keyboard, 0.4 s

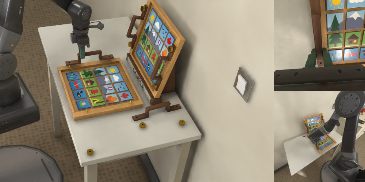R -161 1112 1451, 2 100 0, 33 -1 -94, 17. Base. Camera 2019, 5 67 74, 100 -8 0

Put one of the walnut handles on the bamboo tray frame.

> f4 w2 q2 x9
